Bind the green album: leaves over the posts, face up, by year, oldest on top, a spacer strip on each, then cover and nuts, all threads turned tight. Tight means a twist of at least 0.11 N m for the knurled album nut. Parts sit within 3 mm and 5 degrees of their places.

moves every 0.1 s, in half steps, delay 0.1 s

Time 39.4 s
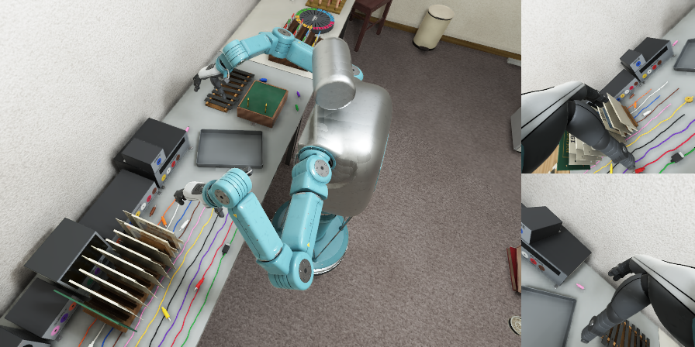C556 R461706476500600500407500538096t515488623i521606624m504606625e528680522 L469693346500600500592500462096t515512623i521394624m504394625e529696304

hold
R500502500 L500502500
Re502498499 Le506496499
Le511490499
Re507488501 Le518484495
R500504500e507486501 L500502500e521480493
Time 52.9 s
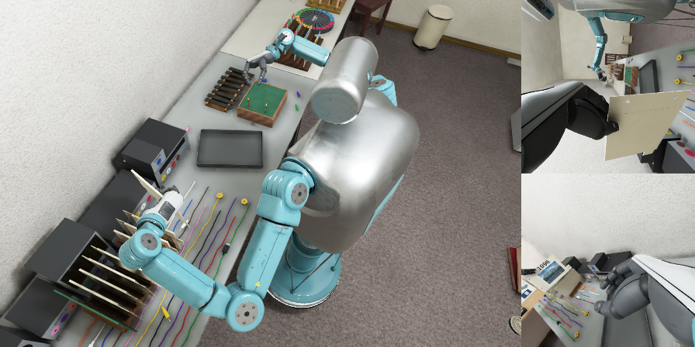C556 R503699486493537407403517514022t515528625i524565625m506566625e597695505 L444693354460567562433525430000t515461624i523446625m506445625e498702283

L557508588512530501500
L557508588512530501500
L555508589512530501500e470496512
L555508589512530501500e465488510
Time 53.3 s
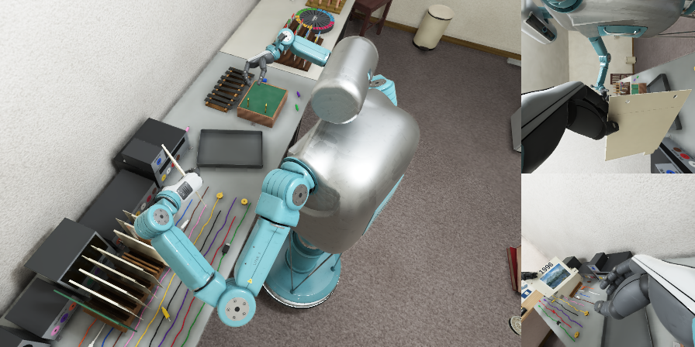C556 R503699486493537407403517514022t515528625i524565625m506566625e597695505 L456695373474562574420529448000t515461624i523446625m506445625e494704286

L555508589512528501500e457484517
L555508589513528502500e447480524
L553508590513530502500m499510495e437472530
L551508586512528501500
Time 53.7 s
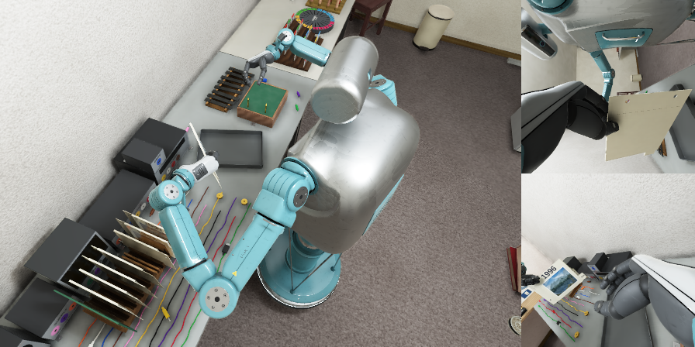C556 R503699486493537407403517514022t515528625i524565625m506566625e597695505 L469697393491555583411532469000t515461624i523446625m506445625e485700290

L548508581510526501500
L545508575510524501500
L543508575510524501500e457550585
L546508580510524501500e469574606
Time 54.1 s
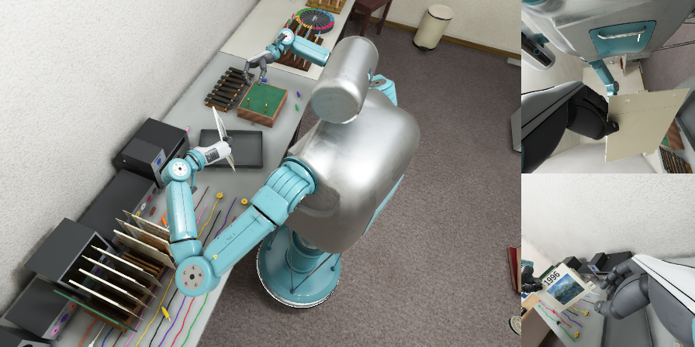C556 R503699486493537407403517514022t515528625i524565625m506566625e597695505 L480698410507549587406533488000t515461624i523446625m506445625e471696299

L549508587510526501500e473568619
L551506586510528501500e480552618
L546506577510526501500e487538607
L539504563507520501500
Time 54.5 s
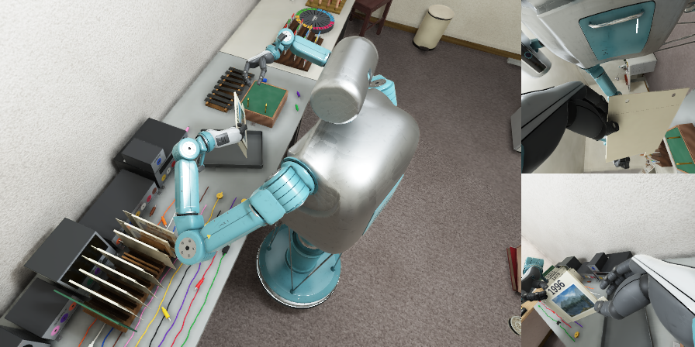C556 R503699486493537407403517514022t515528625i524565625m506566625e597695505 L491699427524543587406532510000t515461624i523446625m506445625e466710323

L527504545505512502500t501485494
L516502525504508500500
L506500511
L501500502
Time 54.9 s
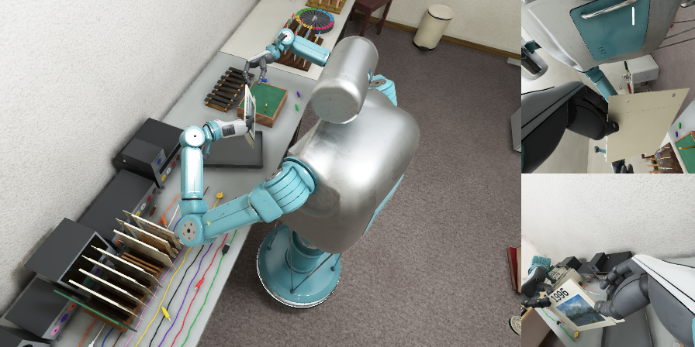C556 R503699486493537407403517514022t515528625i524565625m506566625e597695505 L496700436532540586407532519000t515461624i523446625m506446625e465714337

hold
hold
R496508497496498497500
R492516493492496493500
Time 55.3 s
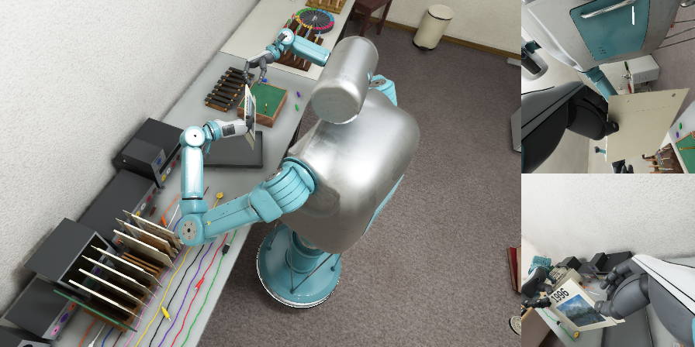C556 R503699486493536407403517514022t515528625i524565625m506566625e597695505 L496700436532540586407532519000t515461624i523446625m506446625e465714338

R488524486489494492500
R488526477489494492500
R491522471492496493500
R495516466495498496500
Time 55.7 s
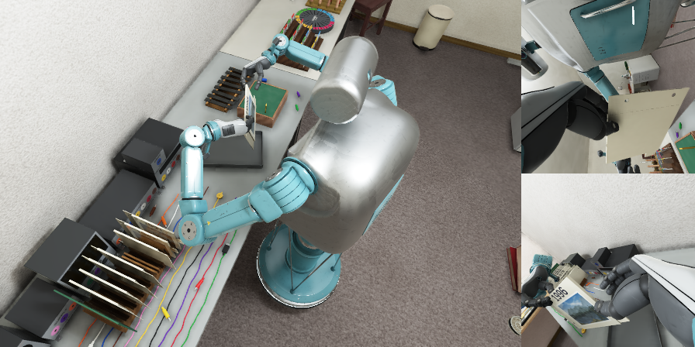C556 R501703482499529404403524509022t515528625i524565625m506566625e593697503 L496700436532540586407532519000t515461624i523446625m506446625e465714338

R499512464
R502510465
R502508474
R499504482
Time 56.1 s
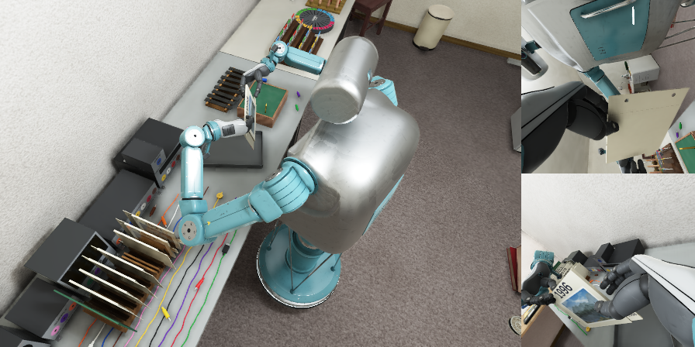C556 R501706475500528404403525508022t515528625i524565625m506566625e594700502 L496700436532540586407532519000t515461624i523446625m506446625e465714338

Lt500485495m500509495
hold
R500502500
Rt500506500i500496500m500495500
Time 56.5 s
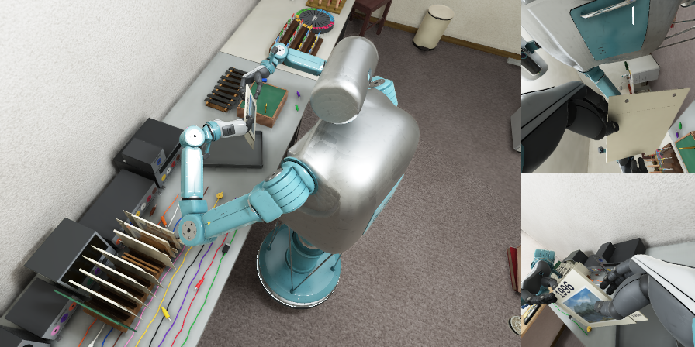C556 R501706473499528404403525508022t515528625i524565625m506566625e594700502 L496700436532540586407532519000t515461624i523446625m507446625e465714338

hold
Ri500495500m500495500
Rt500505500i500495500m500495500
Rt500505500i500495500m500495500
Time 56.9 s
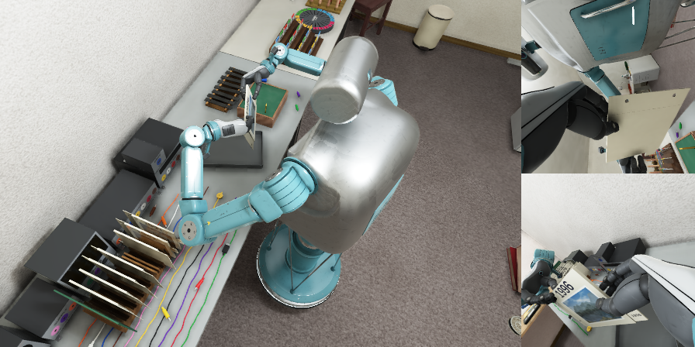C556 R501706473499528404403525508012t515533625i524561625m506561626e594701502 L496700436532540586407532519000t515461624i523446625m507446625e465714338

Rt500505500i500495500m500495500
Rt500505500i500495500m500494500
Rt500505500i500495500m500494500
Rt500500499i500494500m500500499
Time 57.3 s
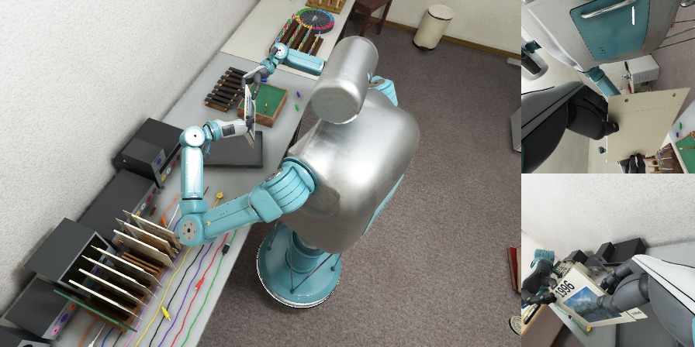C556 R501706473499528404403525508003t515537625i524555626m506555626e594701502 L496700436532540586407532519000t515461624i523446625m507446625e465714338

Rt500506498i499498499m500498498
Rt501513495i498496498m500495497
Rt502520493i498494497m500492497
Rt502519493i498493497
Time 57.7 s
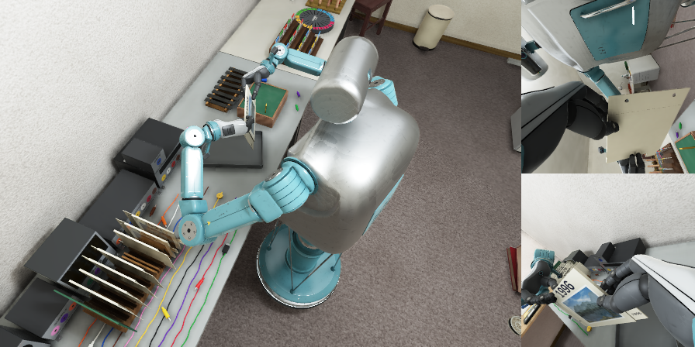C556 R501706473499528404403525508001t515538625i524554626m506554625e594701502 L496700436532540586407532519000t515461624i523446625m507446625e465714338

Ri498492496m499492496
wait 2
Lt500492498i500503499m499505498
Lt500499500i500501500m500500501
Lt500501500i500499500m500499500
Lt500501500i500498500m500498500
Lt500502500i500498500m500498499
Lt500502500i500497500m500497500
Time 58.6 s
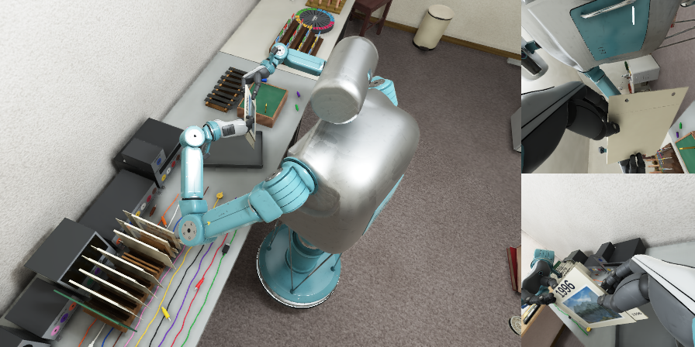C556 R501707473499528404403525508000t515539624i523554625m506554625e594701502 L496700436532540586407532519004t515464625i523444625m507444626e465714338

Lt500508499i500492500m500492499
Lt500506499i500493500m500493500
hold
Lt500502500
